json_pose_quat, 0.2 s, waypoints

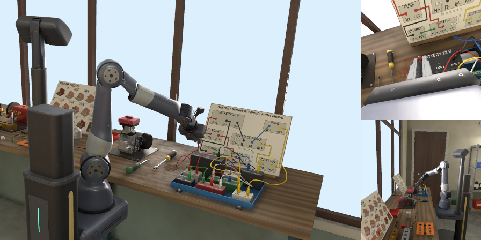R 453 -270 171, 72 -2 -69, 1 -100 5, 11. Base. Camera -975 -823 674, 88 40 -26, 43 -90 7
{"arm": {"position": [0.453, -0.270, 0.171], "rotation": [0.018, 0.919, 0.015, 0.394], "gripper": 0.011}, "base": [0.000, 0.000, 0.000]}

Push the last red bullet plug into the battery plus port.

{"arm": {"position": [0.450, -0.273, 0.147], "rotation": [0.002, 0.924, -0.005, 0.381], "gripper": 0.000}}
